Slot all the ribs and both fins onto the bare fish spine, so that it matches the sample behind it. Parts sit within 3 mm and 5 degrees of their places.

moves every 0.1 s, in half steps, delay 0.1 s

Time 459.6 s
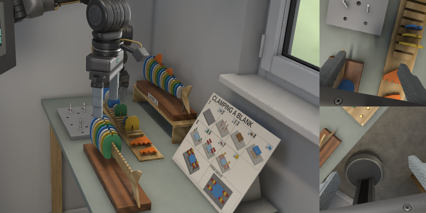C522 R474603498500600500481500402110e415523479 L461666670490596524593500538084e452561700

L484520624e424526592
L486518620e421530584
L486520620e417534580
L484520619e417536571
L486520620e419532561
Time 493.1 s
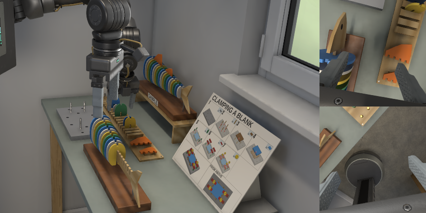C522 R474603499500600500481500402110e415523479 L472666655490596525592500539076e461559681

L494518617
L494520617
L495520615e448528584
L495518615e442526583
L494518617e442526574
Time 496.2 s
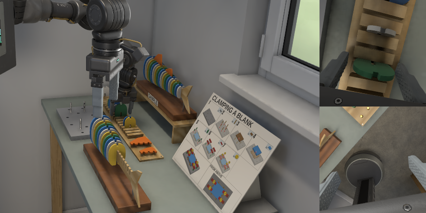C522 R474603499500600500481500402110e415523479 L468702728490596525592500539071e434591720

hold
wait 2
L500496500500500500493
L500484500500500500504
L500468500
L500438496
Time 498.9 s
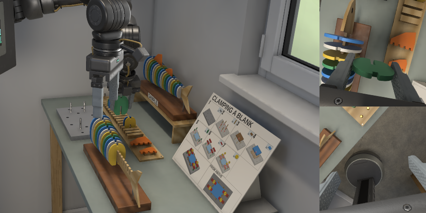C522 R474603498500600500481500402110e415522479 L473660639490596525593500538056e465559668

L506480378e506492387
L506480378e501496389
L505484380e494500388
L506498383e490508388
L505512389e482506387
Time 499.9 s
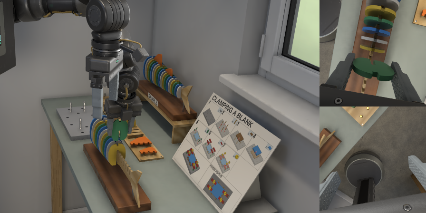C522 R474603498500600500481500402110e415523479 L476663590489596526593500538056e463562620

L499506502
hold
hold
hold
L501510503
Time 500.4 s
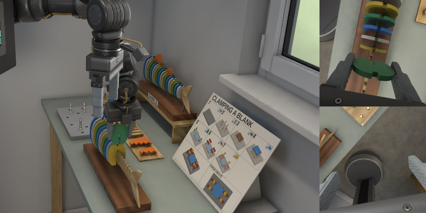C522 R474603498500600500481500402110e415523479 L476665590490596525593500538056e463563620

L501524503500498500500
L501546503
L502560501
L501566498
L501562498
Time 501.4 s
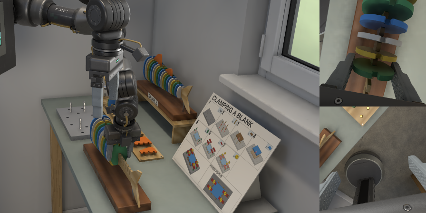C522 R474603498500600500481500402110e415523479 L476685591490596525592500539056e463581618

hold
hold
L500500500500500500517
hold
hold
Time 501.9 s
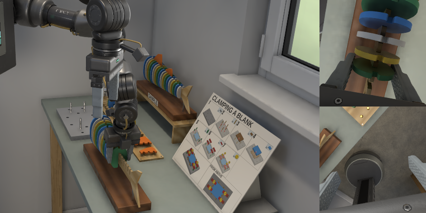C522 R474603498500600500481500402110e415523479 L476687591490596525592499539056e463582618

hold
hold
hold
L500496500
L500486500
L499468502
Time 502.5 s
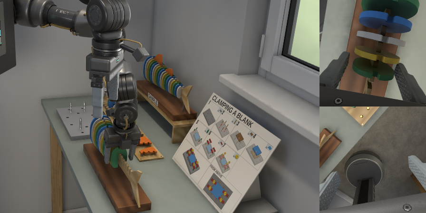C522 R474603498500600500481500402110e415522479 L476687591490596525592499539073e463582617

L500440504
L498414508
L497398525
L493398546e510414558
L493418574
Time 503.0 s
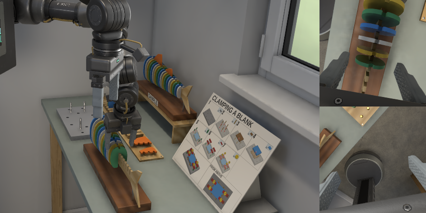C522 R474603498500600500481500402110e415522479 L476672592491596525592499539073e465571623

L489444597
L487476614
L486496620
L486512620
L487516618e496500600
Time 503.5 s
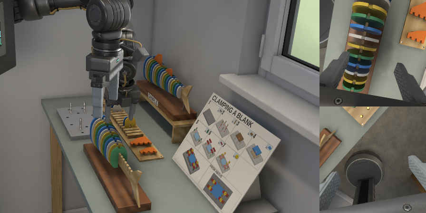C522 R474603498500600500481500402110e415523479 L474660612491596525592499539073e467559647

L487518618e490502598
L487518618502500501500e485502599
L486520620e480506601
L486518620
L486518620
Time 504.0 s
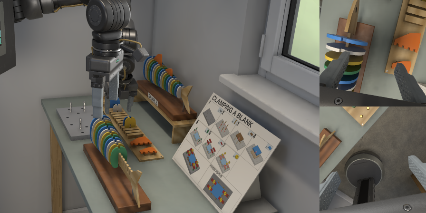C522 R474603498500600500481500402110e415523479 L470664644490596525592499539073e464560672

L488518616
L487518618
L487518618e449526600
L485518617
L487520618
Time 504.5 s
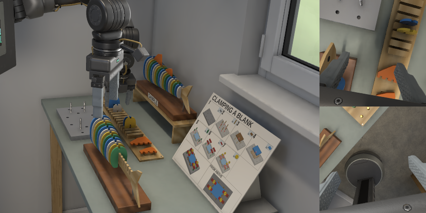C522 R474603498500600500481500402110e415523479 L467668670490596525592500539073e454563697

L487518618e435526588
L486518620e430530584
L486518620
L486520620e429526568
L488518616e431528560
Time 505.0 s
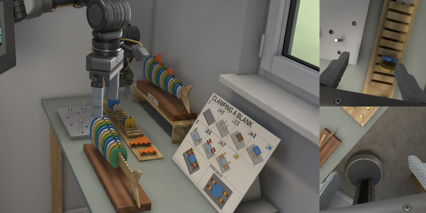C522 R474603498500600500481500402110e415522479 L464673698490596525592500539073e438570718

L487518618e431530555
L487518618e441526545
L487518618e443522535
Re500500500 L486520616502502501500e453522528
L487522609e459524520
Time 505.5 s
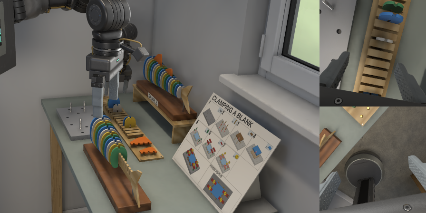C522 R474603499500600500481500402110e415523479 L461678727489596525592500539073e423576730

L490524593e472522513
L492524576e483516507
L497522547e500510500
L499518524
L501512507
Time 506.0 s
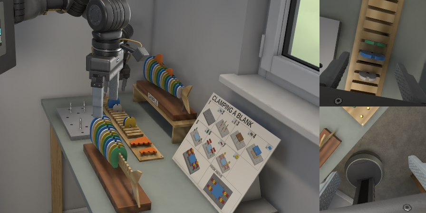C522 R474603499500600500481500402110e415523479 L458684751489596526592500538073e417580733

hold
hold
hold
L498510499
L498524499
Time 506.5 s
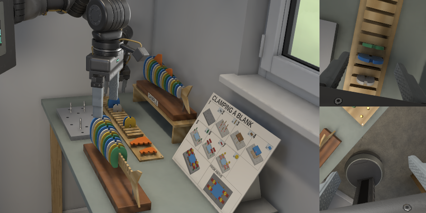C522 R474603498500600500481500402110e415523479 L458685752489596526593500538073e418581732

L500546500
L500562500e523536485
L500568500498500499500
L498560499
L501540498
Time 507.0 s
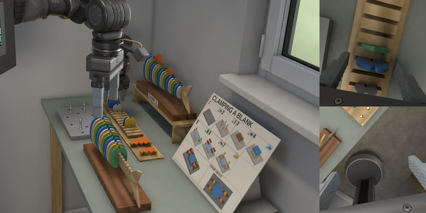C522 R474603498500600500481500402110e415523479 L458698752489596525592500538073e422587730

L500526500500500500500
hold
L500504500
hold
L498500499500500500474
hold
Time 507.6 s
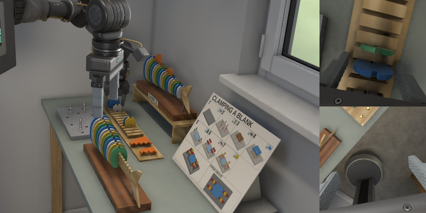C522 R474603498500600500481500402110e415523479 L458703752489596525592500538073e424591727

hold
hold
hold
hold
L500492500500500500493
L500480500500500500504
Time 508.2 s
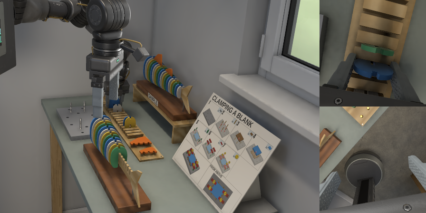C522 R474603498500600500481500402110e415523479 L458703752489596525592500538054e424591728

L501456494
L503432486
L504422464
L506424436
L509436409
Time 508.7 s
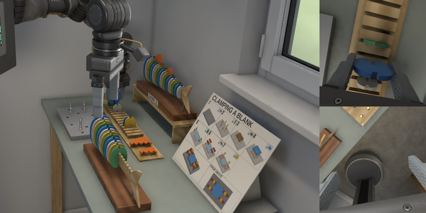C522 R474603499500600500481500402110e415523479 L458691749490596525592500538054e419584731

L513448391
L514460384
L515468383e544488474
L513472382e554484466
L513472382e563480457
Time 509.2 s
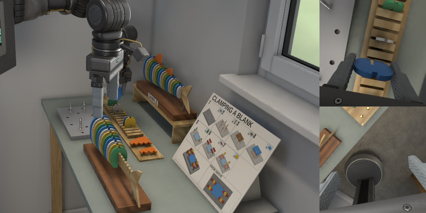C522 R474603498500600500481500402110e415523479 L461679724490596525592500538054e423581729

L513472382e572470448
Re500498500 L513472382e574468440
L513472382500500500500e573462433
L513472382e572468426
L513472382e571462417
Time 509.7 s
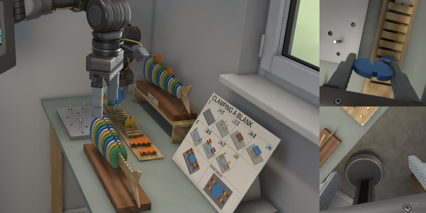C522 R474603498500600500481500402110e415522479 L465673696490596525592500538054e439574717

L512472384e566464414
L513470382e563462406
L514472384e555464405
L515472383e550468402
L512474384e544468397
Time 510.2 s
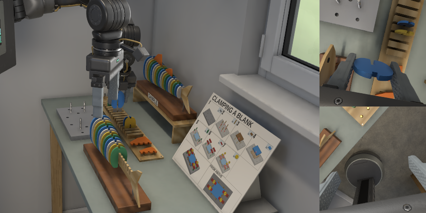C522 R474603498500600500481500402110e415522479 L468666668490596525592500538054e455565695

L513472382e538462390
L512472384e531468391
L513470386e523476398
L512472384e518482400
L514472384e510472387
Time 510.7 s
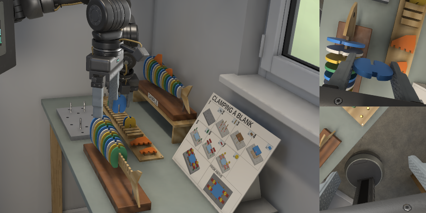C522 R474603498500600500481500402110e415522479 L472659640489596526592500538054e464558670

L514472384e504472386
L514470384e499478388
L512472384e494488393
L512478384
L513488386
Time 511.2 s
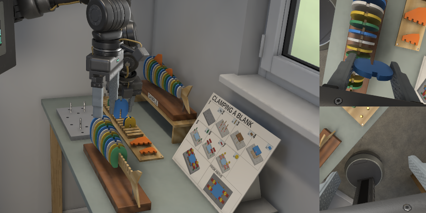C522 R474603498500600500481500402110e415522479 L475652612489596526592500538054e465552643

L511510394
L511538410
L509558435
L505568462
L503562484
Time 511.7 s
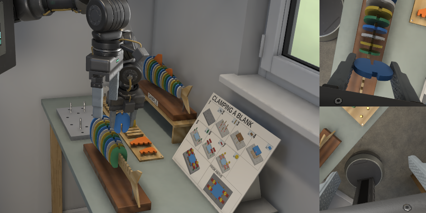C522 R474603498500600500481500402110e415522479 L478656588489596526592501538054e462559619

L502546496
L500526500
L499510502
hold
hold
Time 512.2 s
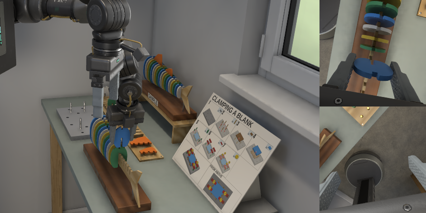C522 R474603499500600500481500402110e415522479 L478666586489596525592500538054e462567616

hold
L500510500
L500524500498500499500
L499544502e503526499
L501556503497500496500e503532499
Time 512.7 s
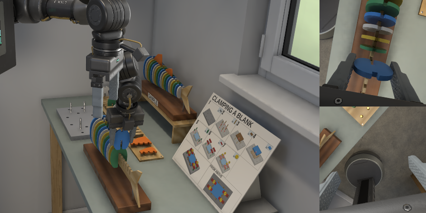C522 R474603498500600500481500402110e415522479 L478669586490596525593500538054e462569616

L500562500
L500560500
L500554500
L500544500
L500534500e498538499
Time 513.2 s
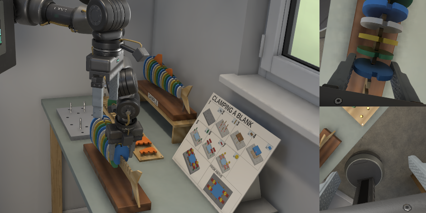C522 R474603498500600500481500402110e415522479 L478683586491597524593499538054e462578614

L500524500
L500512500
hold
L500500500
hold
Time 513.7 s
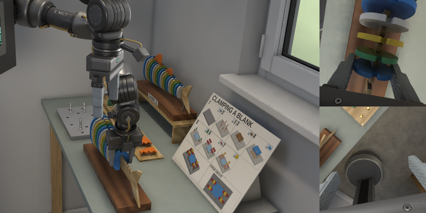C522 R474603498500600500481500402110e415522479 L478687586491597524593499538054e461584614

hold
L500500500500500500517
hold
hold
hold
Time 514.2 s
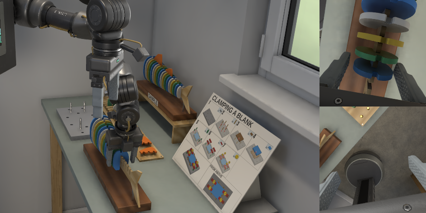C522 R474603498500600500481500402110e415522479 L478687586491597524593499538071e461584614

L500492500
L500478500
L499452502
L497422505
L497402521
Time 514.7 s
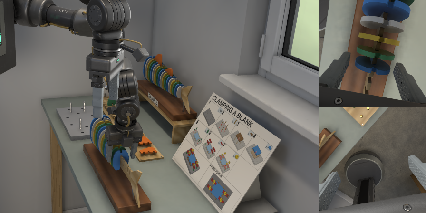C522 R474603498500600500481500402110e415522479 L478683586491597524593499538071e462581615

L495394538
L491408565e514408576
L485430591497498501500e513418593
L479462612e512442613
L479490621e510472621
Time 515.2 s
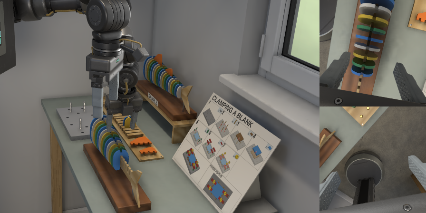C522 R474603498500600500481500402110e415522479 L477661597492597523592499538071e465561630

L480508624499500502500
L479516621
L479516621498500499500
L479516621
L478516623498500499500
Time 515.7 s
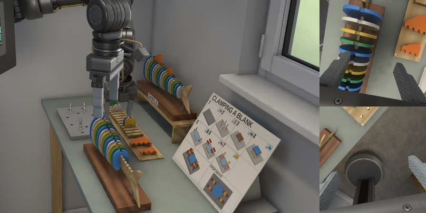C522 R474603498500600500481500402110e415522479 L471662629492597521592499538071e466558659

L479518621
L479518621498500499500
L480518619
L479518621498500499500
L479518621
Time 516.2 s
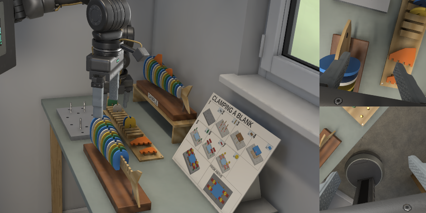C522 R474603498500600500481500402110e415522479 L466666658493598520592499538071e459561687

L479518621e431530615
L479518621498500499500e420538615
L478518623
L478516623498500499500
L479518621e410528585
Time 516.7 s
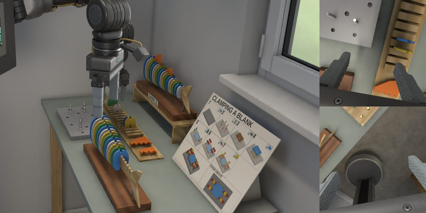C522 R474603499500600500481500402110e415523479 L461671687493598518592500538071e441567714

L480516619
L480516619500500500500
Re498500499 L479518621498500499500e410530556
L480518619
L479518621499500497500
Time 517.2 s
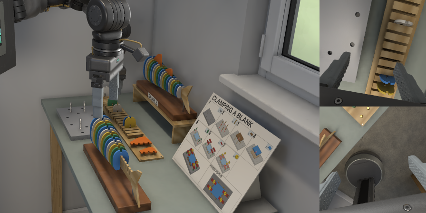C522 R474603498500600500481500402110e415522479 L456675716493598516592500538071e420574731

L480516619499500497500
L480516619
L481516617
L480518619498500499500
L480518619
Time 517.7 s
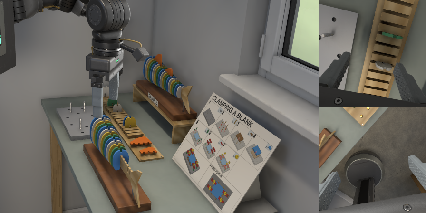C522 R474603498500600500481500402110e415522479 L451679743494599515592500538071e405578738

L479518621
L480516619501500498500
L481516617499500497500
L484514606
L487512591
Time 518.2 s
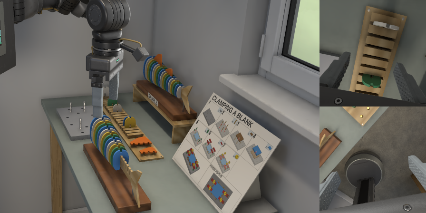C522 R474603499500600500481500402110e415522479 L445684774495599513592500538071e404580738

L492510567e534530485
L495508547500500500500e528534484
L497504525
hold
hold
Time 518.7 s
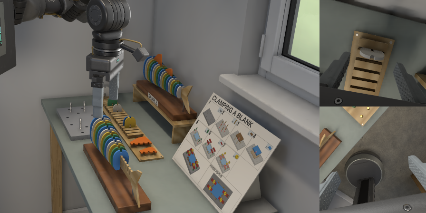C522 R474603499500600500481500402110e415522479 L443685787495599513592500538071e412586735

hold
hold
L500512500
L500526500
L500546500
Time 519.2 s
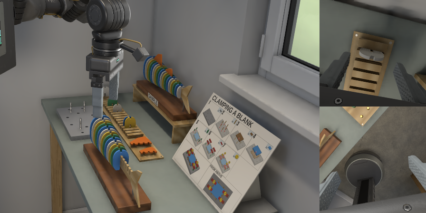C522 R474603498500600500481500402110e415522479 L443687787495599513592500538071e412587735

L500562500
L500566500
L498558499
L498540499
L498526499
